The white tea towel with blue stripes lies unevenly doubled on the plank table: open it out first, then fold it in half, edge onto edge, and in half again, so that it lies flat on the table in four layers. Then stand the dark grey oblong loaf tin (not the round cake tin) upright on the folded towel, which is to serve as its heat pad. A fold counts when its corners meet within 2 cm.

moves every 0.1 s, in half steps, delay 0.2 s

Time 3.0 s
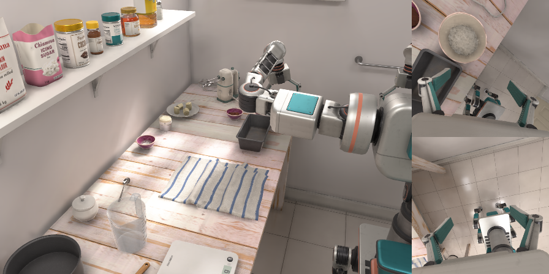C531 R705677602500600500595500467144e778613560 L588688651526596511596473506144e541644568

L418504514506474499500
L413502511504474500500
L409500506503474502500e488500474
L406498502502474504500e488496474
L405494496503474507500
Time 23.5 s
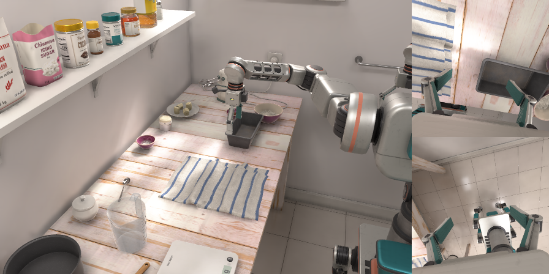C531 R705677602500600500595500467144e778613559 L527696602500600500533500594129e610645615

L461544394497500501460
L464546404497500501460
L472546425497500501478
L481542448
L489526472
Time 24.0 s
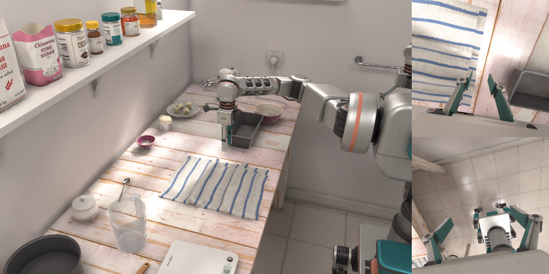C531 R705677602500600500595500467144e778613559 L518705578500600500533500594035e594654612

L496512488
hold
hold
L500500500
L500498500500502500500
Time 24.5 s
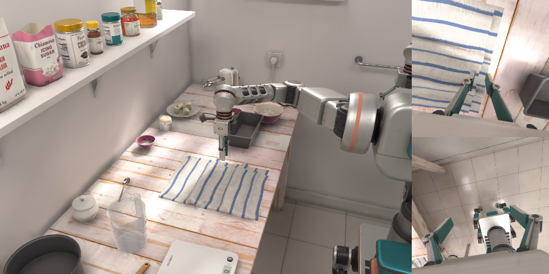C531 R705677602500600500595500467144e778613559 L516711571500600500533500594028e590659610

L501482503500516500500
L503466507500530500500
L509450520500542500500
L516442531500546500513
L522442547500546500500
L527448558501546498531
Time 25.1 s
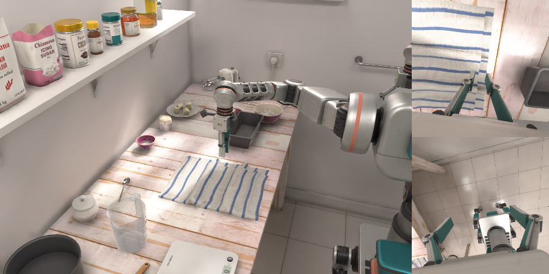C531 R705677602500600500595500467144e778613559 L516706572500600499547501588028e590657610

L532458568501546498500e544484514
L534466574501544498519
L534474576500544500500
L536478578500544500522
L538482579500546500500
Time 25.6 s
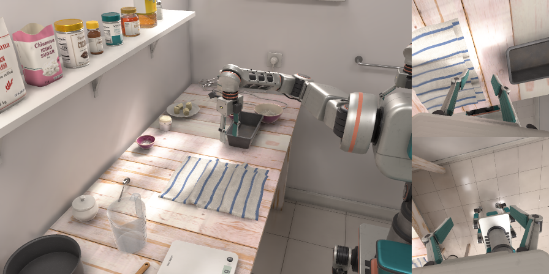C531 R705677602500600500595500467144e778613559 L523694585500600500575500566073e599653613

L538486579501546498522
L538490579501546498500
L538494579501546498522
L538498579500546500500
L537500580502544501519
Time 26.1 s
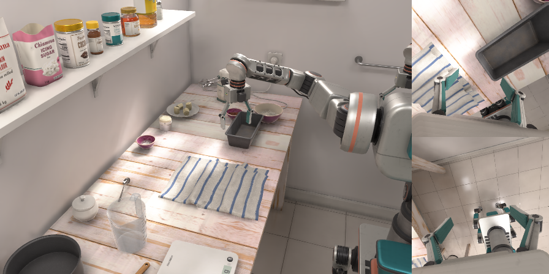C531 R705677602500600500595500467144e778613559 L531690603500600499593500536113e610651615

L535504579502544501500
L536506578501544498500e531512500
L533510571501546498500e524516499
L528514560501546498500
L521518545500546500500
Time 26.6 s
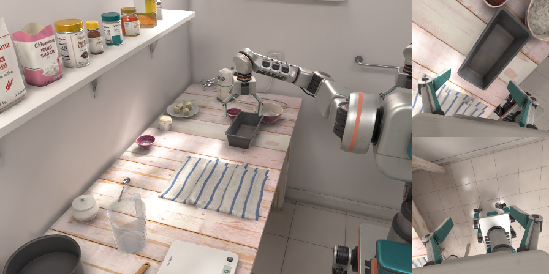C531 R705677602500600500595500467144e778613559 L539691621499600500600501501144e619652616

L516520531500542500500
L509514520502528501500
L502506508503514499500
hold
hold
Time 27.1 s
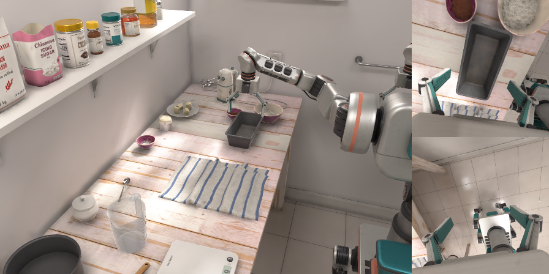C531 R705677602500600500595500467144e778613559 L544694631499600499595500469144e622656615

hold
L500526500
L499552502500502500500
L499578502
L498586503500504500500
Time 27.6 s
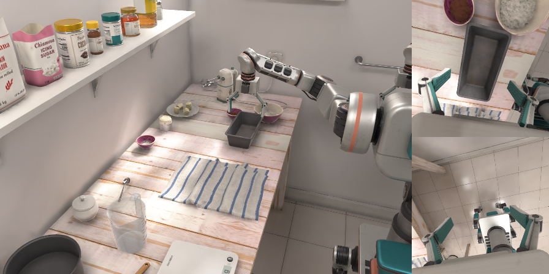C531 R705677602500600500595500467144e778613559 L544695631500600501594500467144e622657615

L499580502
L500564500500504500500
L502538501
hold
hold
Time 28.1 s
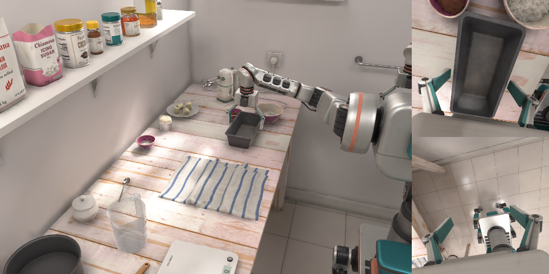C531 R705677602500600500595500467144e778613559 L543712631500600500594500465144e623669613

L500500500500500500466
hold
hold
hold
hold
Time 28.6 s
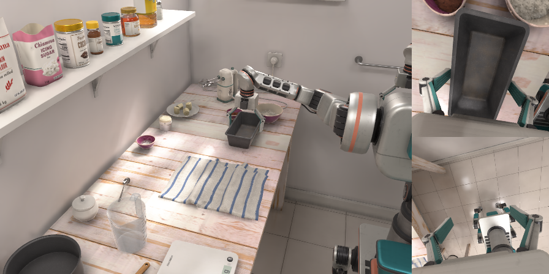C531 R705677602500600500595500467144e778613559 L544714631500600500593500464136e623670613

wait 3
L498494492
L494486484500498500500
L492480479500486500500
L491474477500472500500
L491472477500462500500
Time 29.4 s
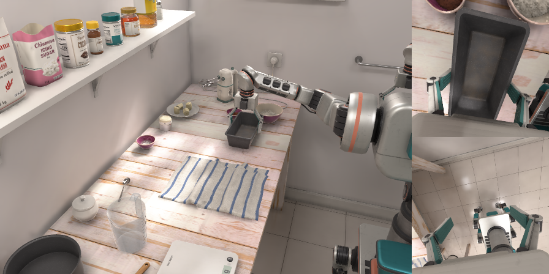C531 R705677602500600500595500467144e778613559 L543713630500600500594500465128e623670613

L490472479500458500500
L491474480499456502500
L491474480500456500500
L490474482500458500500
L489472484500458500500
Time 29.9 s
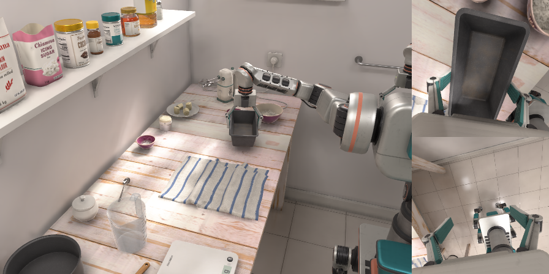C531 R705677602500600500595500467144e778613559 L541708625500600500600500495128e622665614

L488474492500456500500
L489474502500456500500
L493484515500456500500
L497494524500458500500
L502504527500458500500
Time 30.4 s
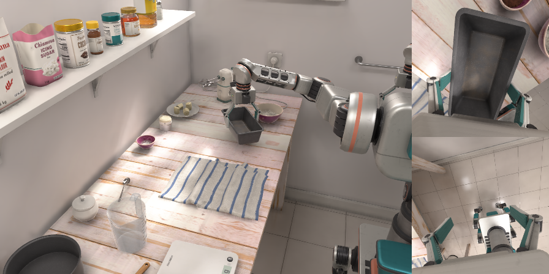C531 R705677602500600500595500467144e778613559 L538703623500600500596500529128e620658615

L502510530502456501500
L505512529502456501500
L506514528500456500500e504500500
L507514526500458500500e504500500
L505516525500458500500
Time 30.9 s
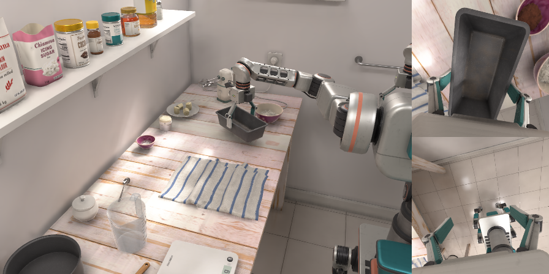C531 R705677602500600500595500467144e778613559 L539705629500600500580500560128e621654616

L507516523502456501500
L507516523502456501500
L507516523502456501500
L507518523500458500500
L507518523500464500500
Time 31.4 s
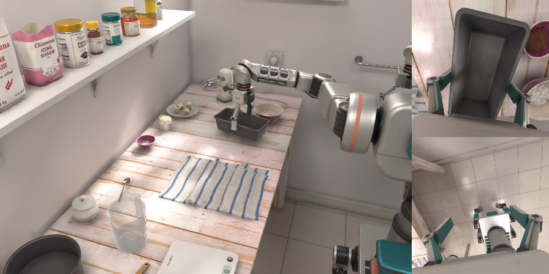C531 R705677602500600500595500467144e778613559 L540709635500600500555500584128e622654616

L508518521500470500500
L509516520
L506516516500490500515
L504510509
hold
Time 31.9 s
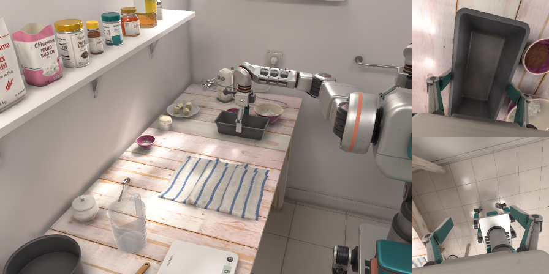C531 R705677602500600500595500467144e778613559 L542713640500600500534500594128e622653616

hold
L500502500
hold
hold
hold
L500476500
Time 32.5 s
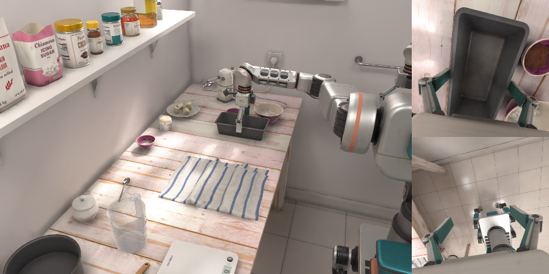C531 R705677602500600500595500467144e778613559 L542714641500600500532500595144e622654616

L500452500
L500424500
L499412494
L489410472
L479418444
L468446413
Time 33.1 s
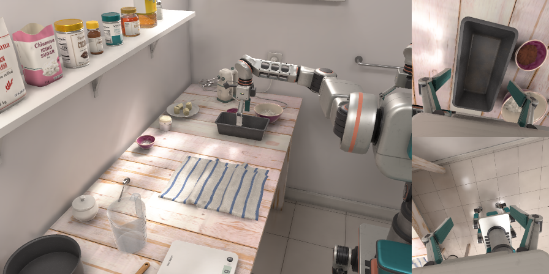C531 R705677602500600500595500467144e778613559 L542703641500600500532500595144e622646616

L460476392
L457502382
L456516379498500499472
L456524379e452538498
L458530380498500499460
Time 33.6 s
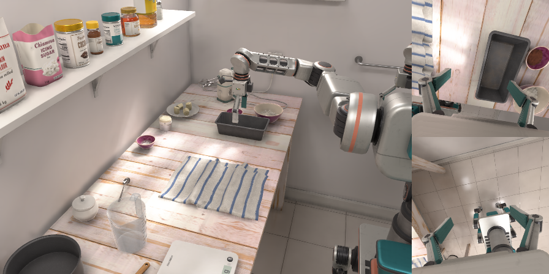C531 R705677602500600500595500467144e778613559 L535693622500600500533500595143e618641616

L457538382500500500460
L457544385500500500460
L459550386499500502460
L459554389497500501460
L462562395497500501461
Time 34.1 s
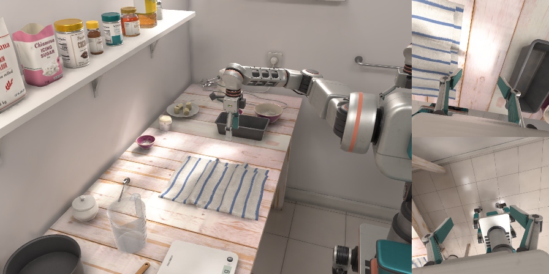C531 R705677602500600500595500467144e778613559 L525700595500600501533499594089e606649614

L465566406
L474566429e456556479
L484560454
L492548479
L496534491
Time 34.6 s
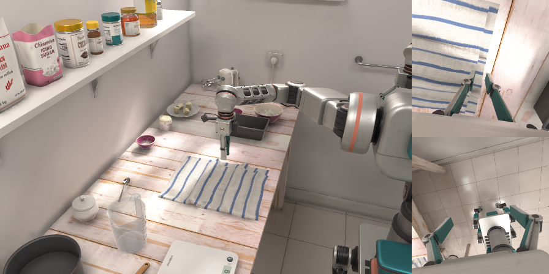C531 R705677602500600500595500467144e778613559 L517714573500600500533500594029e592660610

L499518497
hold
hold
L500500500
hold
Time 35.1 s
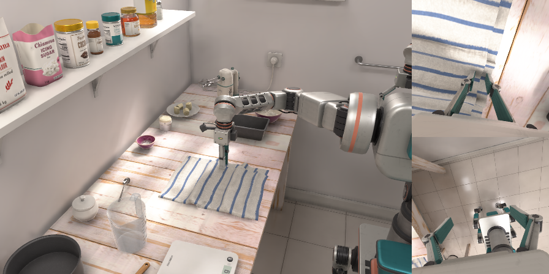C531 R705677602500600500595500467144e778613559 L516721570500600500533500594029e591666609

hold
L500504500
L500506500
L500506500
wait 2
L503504521
L508506543
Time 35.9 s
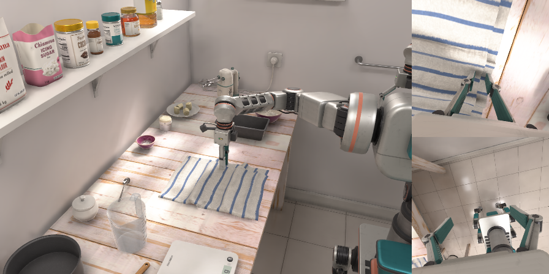C531 R705677602500600500595500467144e778613559 L516721570500600499533501594029e591666609

L512506570
L516506586
L519506597
L519506600
L520506603e543492511
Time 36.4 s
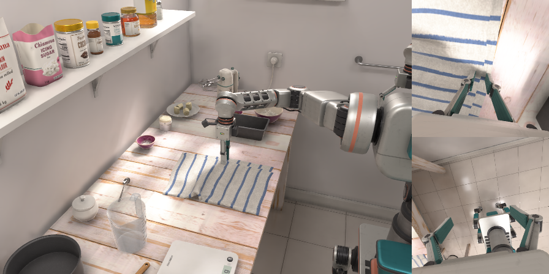C531 R705677602500600500595500467144e778613559 L518721581500600499533501595028e596665611

L518506602
L518506602
L519506597
L518506587
L515506573
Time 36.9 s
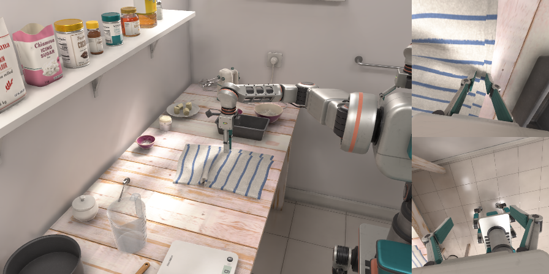C531 R705677602500600500595500467144e778613559 L522721603500600499533501595028e605662613

L509506546
L504506524
hold
hold
hold
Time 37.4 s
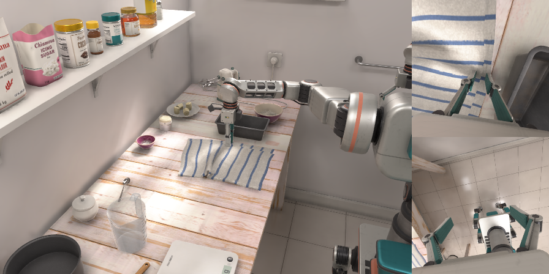C531 R705677602500600500595500467144e778613559 L524721614500600499533501594028e609660614

hold
L490484489
L475462472
L448450443
L430452420
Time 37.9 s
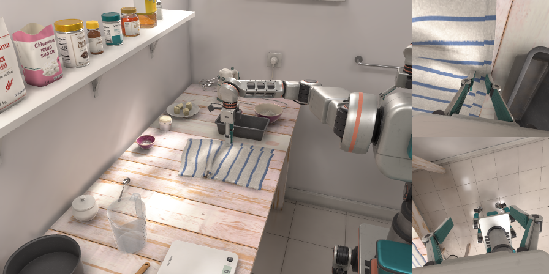C531 R705677602500600500595500467144e778613559 L523720613500600499533501594029e608659614

L418468405
L414478400
L414488400e399502464
L413494399e401508458
L413502399e401510451
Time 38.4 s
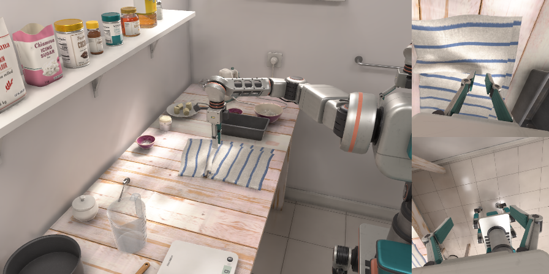C531 R705677602500600500595500467144e778613559 L507712595500600500533500594029e592655611

L413508399e402510445
L416518401
L422528407
L438538430
L456544450
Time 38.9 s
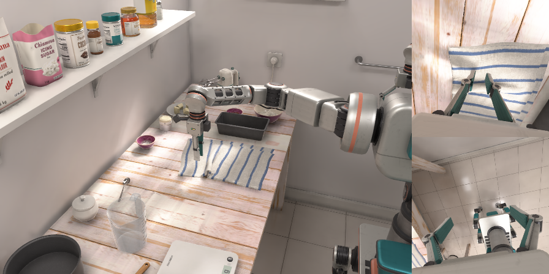C531 R705677602500600500595500467144e778613559 L488713572501600500533500594029e569656599

L477538473
L488530490
L482516510
L465508521
L447506530
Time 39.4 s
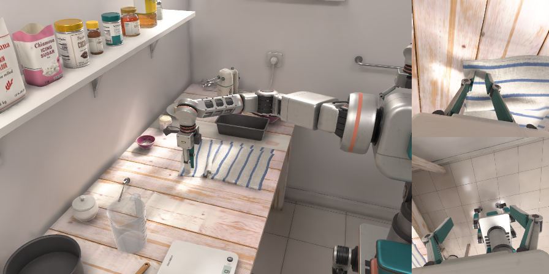C531 R705677602500600500595500467144e778613559 L480721564500600500533500594029e560660591

L440506535
L441506536
L448506533
L464506522
hold
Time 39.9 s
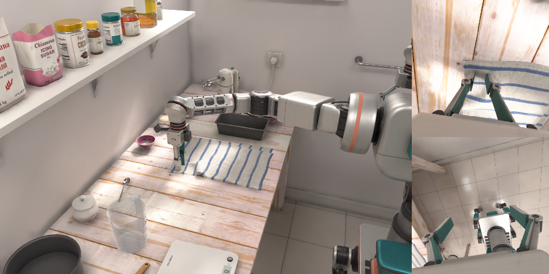C531 R705677602500600500595500467144e778613559 L469721570501600499533501594028e553658584

hold
hold
hold
L519486507
L546470513
L583458519
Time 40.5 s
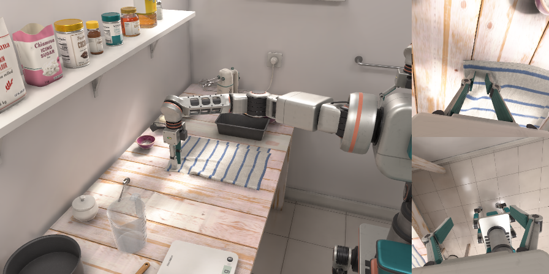C531 R705677602500600500595500467144e778613559 L466721572500600500533500594028e549657580

L608458521500500500500
L623466524
L629474525499502497500
L633478526499502497500
L636480525
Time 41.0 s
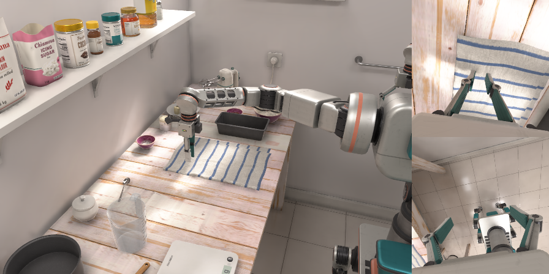C531 R705677602500600500595500467144e778613559 L483714575499600500533500594029e565656596

L635484527e618508554
L633488526
L633490526499502497500
L633492526
L635494527
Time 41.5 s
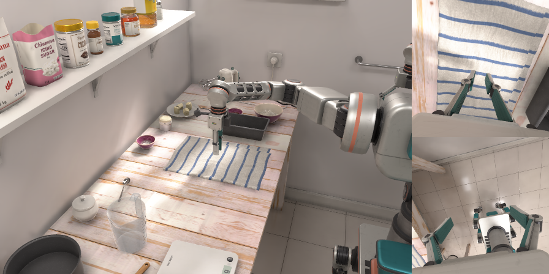C531 R705677602500600500595500467144e778613559 L512710581499600500534500594029e592657610

L636496525498502496500
L635498527
L633500526
L630504523e637504486
L623510524e631508477
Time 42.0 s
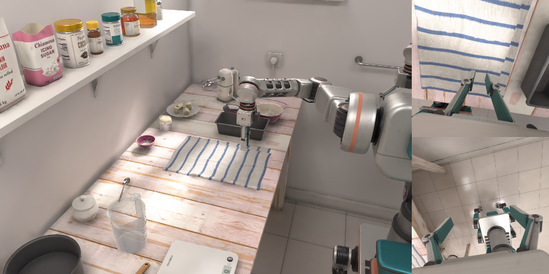C531 R705677602500600500595500467144e778613559 L542708587499600500535500594029e621658615

L601516520499502497500
L574520514
L542516508
hold
hold
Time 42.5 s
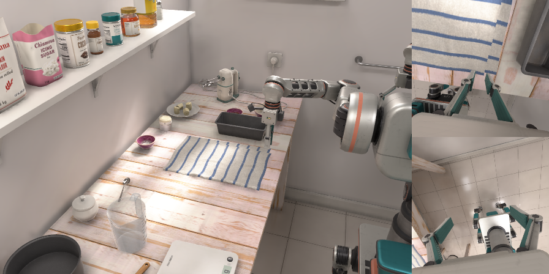C531 R705677602500600500595500467144e778613559 L567711592499600500536500593029e649659611

hold
L504516498497502501500
L506532494496506502500
L507544493496508502500
L506544494496508502500
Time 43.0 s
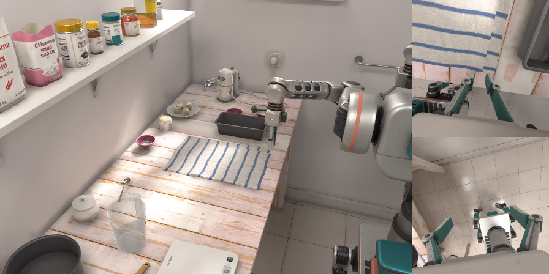C531 R705677602500600500595500467144e778613559 L570713593500600499537501593029e651660610

L502538497
L501530498497502501490
L498520496
L497510493500500500481
L495510490
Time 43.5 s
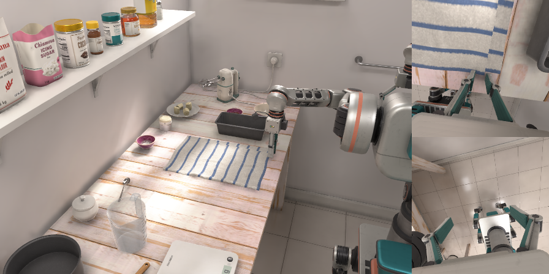C531 R705677602500600500595500467144e778613559 L570721592498600497540504591028e654667608

L495508490501502498495
L495508490
L496508491
hold
L499504494498498499500
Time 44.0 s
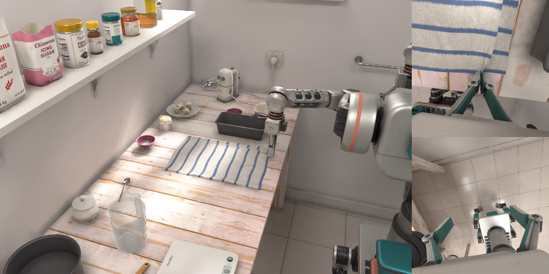C531 R705677602500600500595500467144e778613559 L569722590498600497541503591002e653668608

L499488494
L499472497
L498472499
L500482500
hold
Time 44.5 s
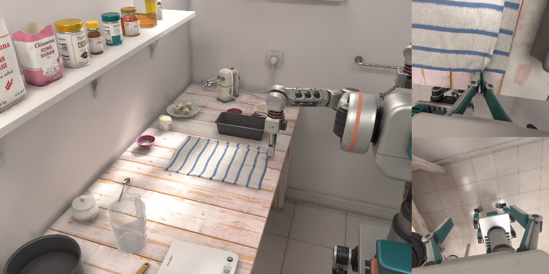C531 R705677602500600500595500467144e778613559 L569719589498600497541504591002e652667608

hold
hold
L493480477504500498500
L485458453507500497500
L475436427511498498500
L473424412512498496500e394460532
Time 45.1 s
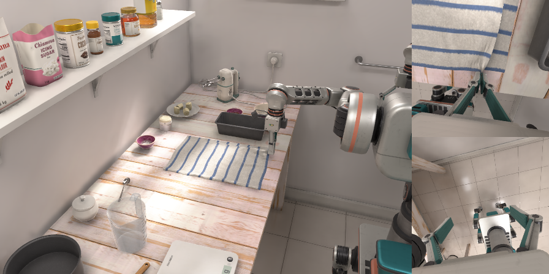C531 R705677602500600500595500467144e778613559 L569717588499600497541503591002e651665609

L471420403510498495500
L469420400509498494500
L467422396509498494500
L467426391510498495500
L466434386509498496500e322438474
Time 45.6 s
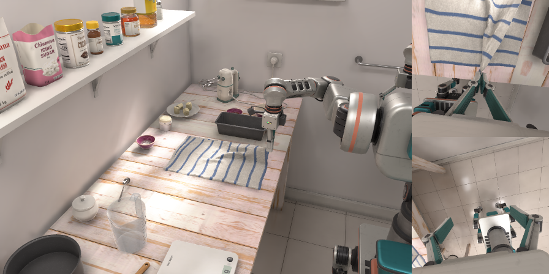C531 R705677602500600500595500467144e778613559 L563701569502600506540494592002e627655615

L465442383509498496500e324430456
L463454379508498495500e325434436
L461466375509498494500e325448417
L460482373508498495500e336460400
L460496373509498496500e347470386
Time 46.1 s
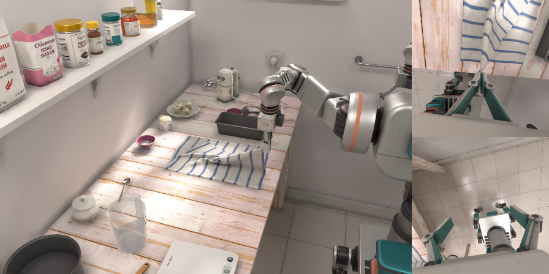C531 R705677602500600500595500467144e778613559 L555686543505599515538485591002e587640609

L461514371509498496500e360490377
L462528374509498496500e373512369
L461544378508498495500
L462556381508496495500
L463566386509496496500
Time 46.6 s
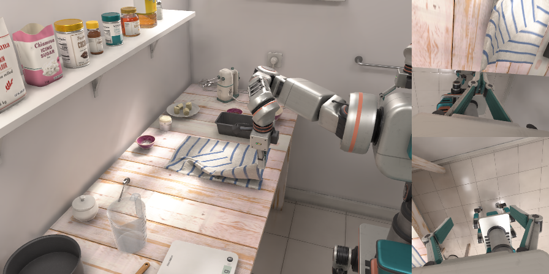C531 R705677602500600500595500467144e778613559 L547686515508597523536475590002e552634583

L466572390508498498500
L465578395508498498500
L466582397508498498500
L466584400508498498500
L468582406508498498500
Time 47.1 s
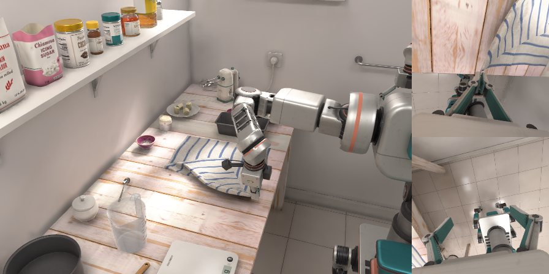C531 R705677602500600500595500467144e778613559 L539700489512594531533467588002e535644553

L472572421508496498500
L478556438508496498500
L483534463
L489514484502500501528
hold
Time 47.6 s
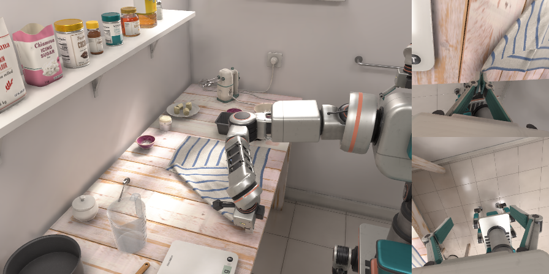C531 R705677602500600500595500467144e778613559 L534717470514591539530459586002e530656528

hold
L499500502
hold
hold
hold
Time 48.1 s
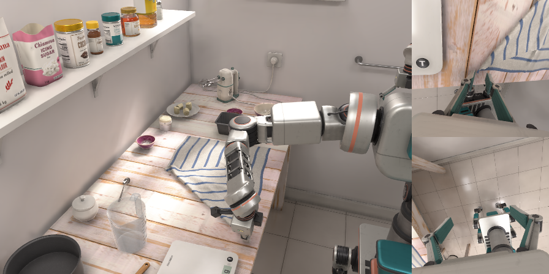C531 R705677602500600500595500467144e778613559 L532719467514591540530458586030e531657526

hold
L494478513
L489456529499502502500
L482446562493506503500
L481454592490510505500
L481464616488512507500
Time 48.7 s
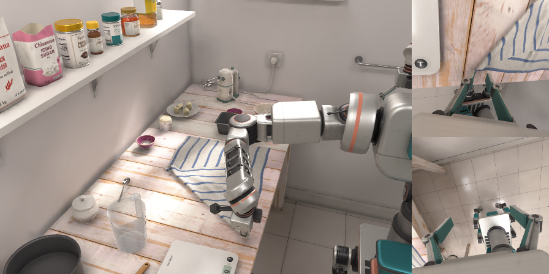C531 R705677602500600500595500467144e778613559 L531716470514591539531458586030e530655528

L484472625488514507500
L486480626488514507500
L485484628488514507503
Re500500500 L485488628486514508500e574458637
L487492629486514508500
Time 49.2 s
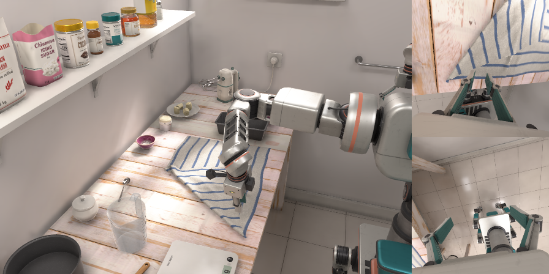C531 R705677602500600500595500467144e778613559 L527708494512595530540468586030e536643557

L488496630487514506500
L488498630488514507500
L487498629488514507500
L487500629488514507503
L487502629488514507500
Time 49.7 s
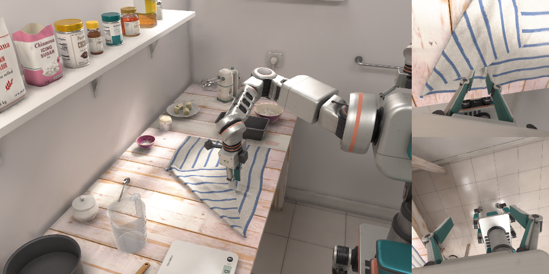C531 R705677602500600500595500467144e778613559 L524706523509598518551480584033e555635587

L487506629487514509500
L487510625487514509500
L490514617487514509500e592526549
L492520594488514507500
L494524569490512508500
